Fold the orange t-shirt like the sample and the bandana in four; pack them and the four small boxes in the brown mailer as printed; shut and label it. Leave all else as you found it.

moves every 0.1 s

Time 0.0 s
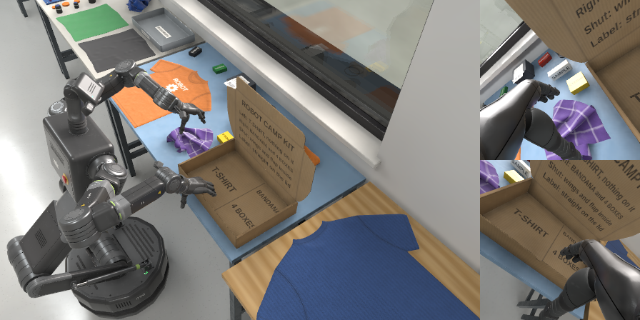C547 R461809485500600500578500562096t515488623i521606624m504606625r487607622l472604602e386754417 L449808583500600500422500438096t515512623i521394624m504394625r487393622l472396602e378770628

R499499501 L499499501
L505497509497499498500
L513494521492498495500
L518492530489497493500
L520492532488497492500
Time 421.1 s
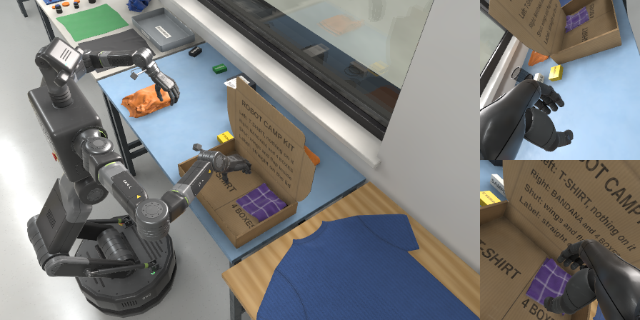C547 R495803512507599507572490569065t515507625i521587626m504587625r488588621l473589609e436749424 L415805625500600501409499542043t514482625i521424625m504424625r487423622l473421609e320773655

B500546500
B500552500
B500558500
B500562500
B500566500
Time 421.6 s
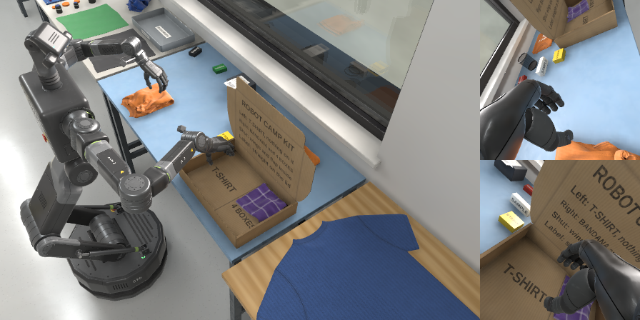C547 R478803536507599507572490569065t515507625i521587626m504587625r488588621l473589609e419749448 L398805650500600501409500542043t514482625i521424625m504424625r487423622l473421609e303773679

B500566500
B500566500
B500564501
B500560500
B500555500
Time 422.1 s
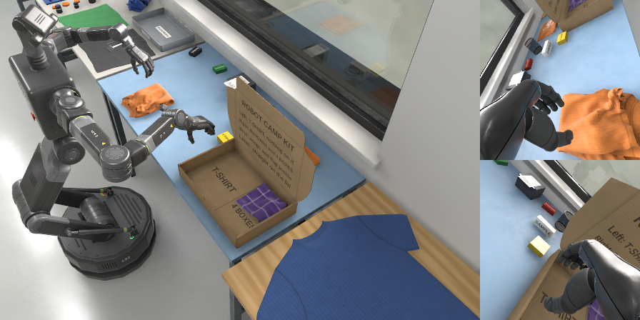C547 R457802566508600506571490569065t515507625i521587626m504587625r488588621l473589609e399749476 L377805679500600500409500542043t514482625i521424625m504424625r487423622l473421609e283773708

B500549500
B500542500
B500533500
B500525500
B500515500
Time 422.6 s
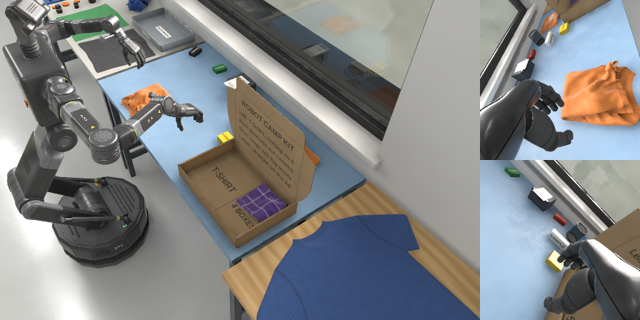C547 R445802583508599506571490569065t515507625i521587626m504587625r488588621l473589609e387749494 L365805697500600500409500542043t514482625i521424625m504424625r487423622l473421609e271773725

hold
hold
R498500504500500501500 L504499498500498501500 B500500500
R494499514499499501500r500499500l500499500 L505499501499497501500t501501500m500499500l500499500
R489498526499498502500t501504500i500498500m500499500 L507501504498495501500
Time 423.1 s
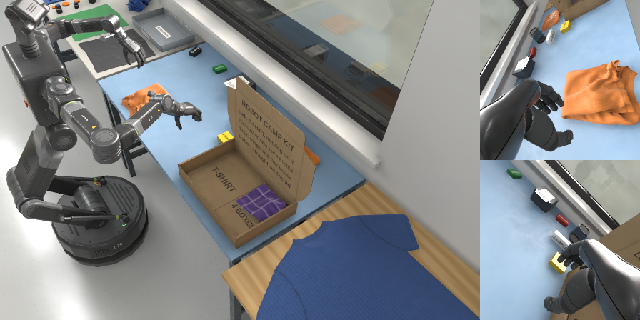C547 R444803586506600506571491570065t515507625i521587626m504587625r488588621l473589609e388750497 L366805697499600500408499540043t515482625i521424625m504424625r487423622l473421609e271773726

R487499532499498503500t500501500m500498500r500498500 L510501504498493501500i500499500r500499500
R486500535499497504500t500503500l500499500 L513502502498492502500t500501500
R485501537499497504500t500509500i500495500m500496500r500498500l500498500 L515502501498491503500t500501500i500499500r500499500
R485501538498497504500t500501500i500499500m500499500 L514504501498491503500
R484502539498497504500t500506500i500496500m500497500r500498500l500499500 L513505500498491502500t500501500i500499500m500499500r500499500l500499500
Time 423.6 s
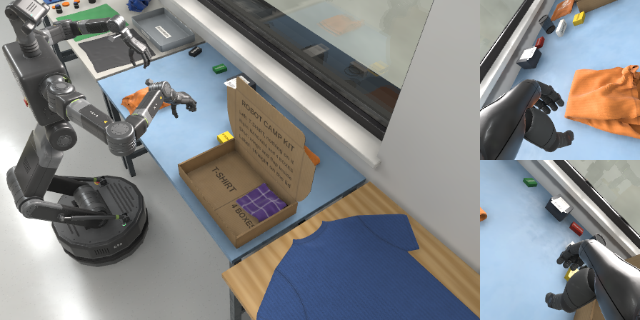C547 R436804605499600504568498573054t515514625i521583626m504584625r488585621l473586609e399753509 L373807698495600495403496526045t515483625i521423625m504423625r487422622l473421609e278774726

R484502539499497504500t500497500i500501500m500499500 L513506501498490502500
R484502538499497504500t500499500i501500500r500498500l500498500e519502534 L513506501498490502500t500501500i500499500r500499500l500499500
R485503537499497504500i501500500m500499500 L512507501498491502500t500501500
R486503537498497504500i500500499m500499500r500498500l500498500 L512508500497491502500t500501500i500499500m500499500r500499500l500499500
R486504537498497504500t500504500i499498500 L512509500497491502500
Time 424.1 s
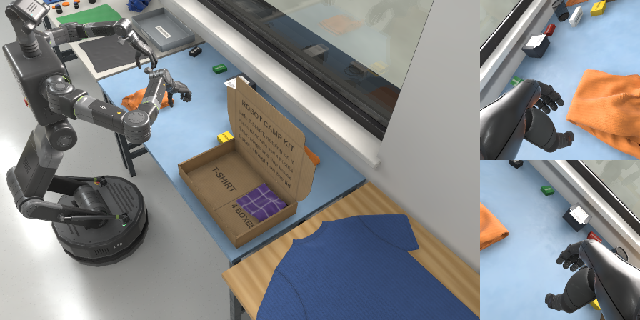C547 R428806625491600501564505577055t515512625i522582625m504582625r488583621l473584609e409756527 L380811698492599489401493508047t515484625i521422625m504422625r487421622l473419609e285777723

R486504537499497504500t500501500m500498500r500498500l500499500 L511510500498491503500t500501500r500499500
R485505537499498504500t500503499i500497500 L510510499498490503500
R486506536499498503500t500499500i500499500 L510510499498490502500t500501500i500499500m500499500r500499500l500499500
R487508538500498503500t500499500 L510511499498491502500
R487510540500499503500e504504540 L510512499498491502500t500501500
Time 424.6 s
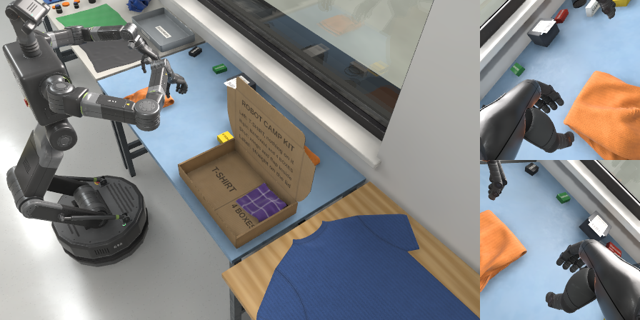C547 R421809646484599498560512580051t515514624i521580625m504580625r488581621l473583609e413759548 L386817698489598483401488491050t515485625i521421625m504420625r487420622l473418609e292779721

R487512540500499503500 L510512499498491502500
R488515541500499503500 L510513498498491502500t500501500i500499500r500499500l500499500
R488519539501499503500 L509513498498491502500
R488520537501499503500 L509514497498491502500
R489522531500499503500 L509516497499494501500
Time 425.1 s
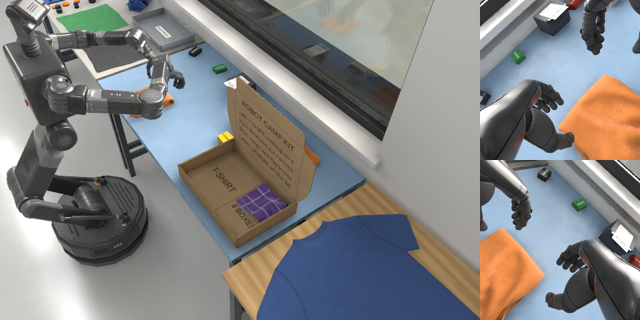C547 R414819667477597497557516581051t515514624i521580625m504580625r488581621l473583609e412764569 L392825697488597477405482475051t515486625i521420625m504420625r487419622l473417609e297783717

R490523526500499503500 L509518496
R491527519 L508522497500500500500
R492529513501500501500e492513516 L507525496
R493531508 L504524497
R496530504 L502520498
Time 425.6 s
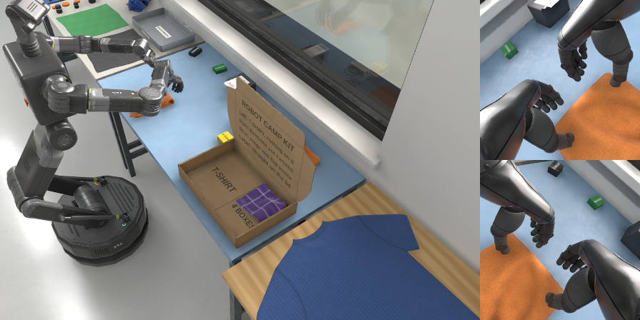C547 R410834677474596497556518581051t515514624i521580625m504580625r488581621l473583609e408772580 L396837696488596476405482474051t515486625i521420625m504420625r487419622l473417609e301787713

R498526501 L500515499
R499518500 L499510499
R499508499 L499505500
hold
hold
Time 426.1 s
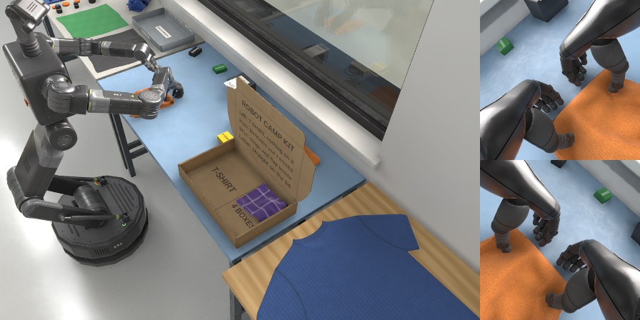C547 R409843678474596497556518581051t515513624i521580625m504580625r488581621l473583609e406776581 L396843696488596476405482474051t515486625i521420625m504420625r487419622l473417609e301790711

hold
hold
hold
R500499498 L500498498
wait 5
R499499498t500501500i500499500m500499500r500499500 L499499499t500499500i500501500m500501500r500501500l500501500
R498499498t500504500i500498500r500494500l500494500 L498499499t500495500i500502500r500506500l500506500
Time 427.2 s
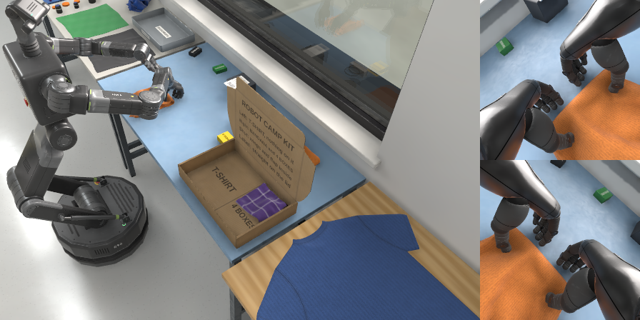C547 R409842677474596497556518581051t515513624i521580625m504580625r488581621l473583609e406776581 L396842695488596476405482474051t515486625i521420625m504420625r487419622l473417609e301790711

R498499497t501515498i500492499m500496499r500494500 L497499499t501485498i500507499m500504499
R498498497t501521497i500489499m500494499r500494500l500494500 L496498499t500496500i500504500m500505500r500503500l500503500
R498498497t500501500i500497500m500496500l500498500 L497498498i500501500m500502500r500503500l500503500
R498498497t500502500i500498500r500495500l500495500 L497498498t500493499i500504500m500503500r500505500l499505500
R498499497t501513497i500492499m500495500r500495500l500494500 L497499499t502478494i499512498m500505498
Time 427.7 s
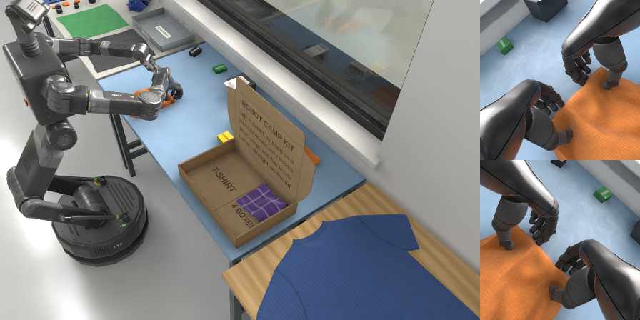C547 R409842676474596497556518581033t516525624i521572625m504575625r488573621l473575609e406776579 L395842695488596476405482474038t515478624i521425625m504425625r487427622l473425609e299790712

R498499497t502527491i500485496m500492498 L497499499t503467488i499518496m501509497r500503500l500503500
Rt502526490i500485496m500491497r500496500l500497500 L497498499t503473490i500516496m501509498r500504500l500504500e499497503
R498498497t501515494i500489497m500492498r500495500l500496500 L497498499t501485494i500511497m500508499r500505500l500505500
R498498497t501508498i499492499m500495500l500496500 L497498499t501491497i500510498m500506500r500505500l500505500
R498498497t501508497i499490498r500496500l500496500 L497499498t501491497m500505500r500505500l500505500
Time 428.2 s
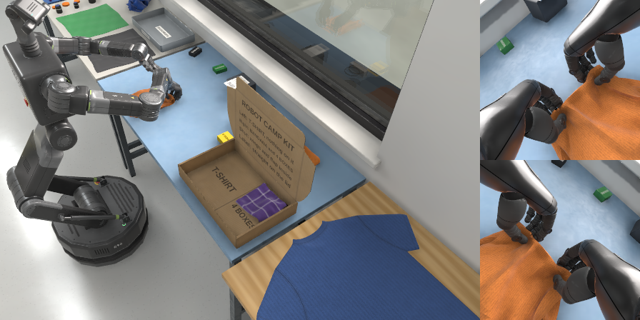C547 R408842675474596497556517581004t517544619i521563624m504565623r488565621l472567609e407777578 L394842695488596476405482474003t517454618i521437624m504435623r487434622l472432609e298789713

R498499497500499500500t501508497m500496500r500496500l500496500 L497499499500501500500t501492498r500504500l500504500
R498498497501498500500t500508497r500496500l500496500 L497498499500502499500m500505499r500504500l500504500
R498498498501497499500t500507498i500491498 L497498498501503498500t500493498r500503500l500503500
R498498498502497499500t501510496i500489497m500496499r500498500l500498500 L497498498501503498500t500490496i499512497m500505499r500503500l500503500
R498498497502497499500t501513494i500487496m500495498r500498500 L497498499500503498500t500489495i499513496
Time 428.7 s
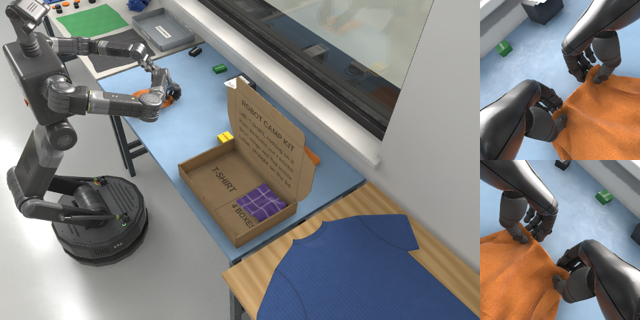C547 R407841674475597498553516584004t517543620i521562625m504563624r488561621l472562609e407777577 L393842694489597478404484477002t517455620i521437624m504438624r487439622l472438609e297789713

R498498497t501517492i499485495m500494498l500498500 L497497499500502498500t501485493i499515495m500506498r500502500
R498498497501498499500t502519491i499484494m500494498r500498500 L497498499501502499500t501483492i499516495m500507498r500502500l500501500
R498498497501497499500t502520491m501493498 L497498499501503499500t501482491i500517494m500507497l500501500
R498498497501497499500i499483494r500498500l500499500 L497498498500503498500i500518494m501508497r500502500l500502500
R498498498502497499500t502520490i499482494 L497498498500502498500t502481490i499519493m501508497
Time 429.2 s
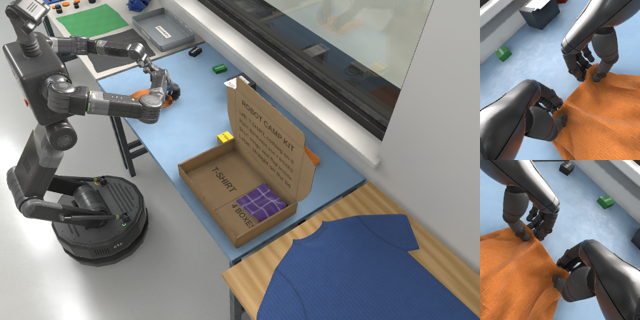C547 R406841673476597499549513586002t517544621i521562625m504562625r488559622l472560609e407777575 L392841694491597479402487482001t518454620i522437625m504439624r487442622l472440609e295789714

R499499498t501521490i499481493m500492497r500498500l500498500 Lr500502500
Rr500498500 L499499500500501500500m500508497l500501500
Rm500492497r500498500 L499499500l500501500
Lt501481491i500519494
Rt501519490i500481493r500498499l500499500 Lt501482491i500518494l500501500
Rt501519491i500481494 Lr500501500
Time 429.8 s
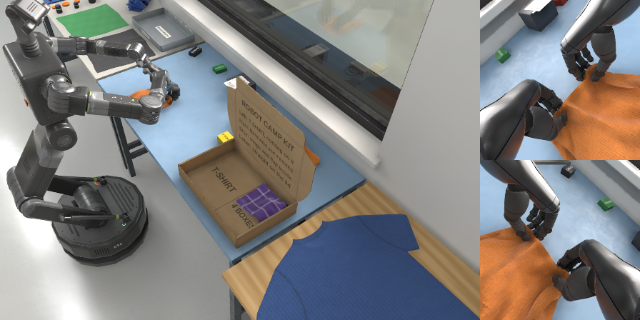C547 R406841673477597500548512587002t517545621i521563626m504561625r488557622l472558609e408777574 L391841694492597479402488484001t517454621i520437626m504440625r487443622l473442609e294789715

Rt501518491i500482494 Lt501484492r500502500l500501500
Rt501518492 Lt501485493i500517494m501507497l500501500
Rt501518492r500498500 Lt500486494
R499498499t500516493i498483494 L499498499t500488495i500515495m500506498
R499495499t500515494i498484495m500493498l501499500 L499495499
R499490498 L498491499
R498486498l500499500e503491499 L498486498
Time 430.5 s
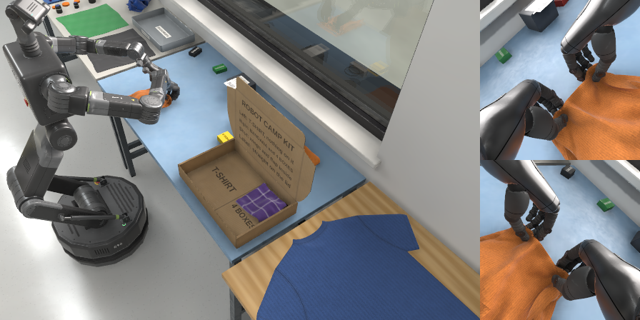C547 R406839673477597500548512587002t518544622i521562626m504560625r488556622l473557609e408776573 L391839694492597479402488483001t518455621i522438626m504440625r487445622l473443609e294789715

R497483498t500514494r500498500l500499500e504489498 L497483498
R496481497502500499500t500512495i500485495 L496480497501500498500
R496481495503500498500t499511496m501494498 L495480496501500497500
R495479495503500498500t499510496i499486496 L494479496501500496500
R494479495503500499500t499510496i499487496m500495498 L494479496500500496500
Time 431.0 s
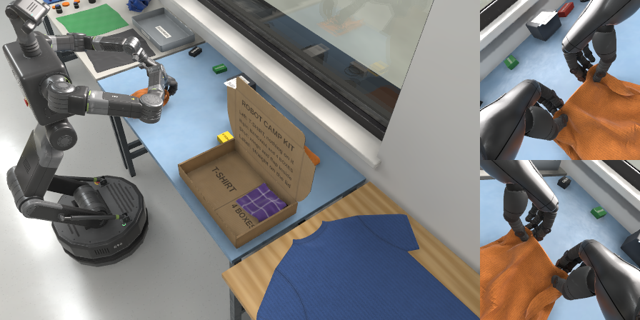C547 R404830671479598503548507587003t518543623i522562626m504560626r487555622l473556609e410772570 L389829692496598480402492483001t518455621i522438626m504440625r487445622l473443609e291786717

R493480494503500499500t499509497i499488496r500498499l500499500 L493481495500500496500
R493481494503500498500t499508497 L492481495500500497500t500488495
R493482494503500498500t499507497i499489496 L492482495501500497500
R494484495503500499500t499507498i499490497 L493484496501500497500
R495488496502500499500m501497499 L494488496l500501500
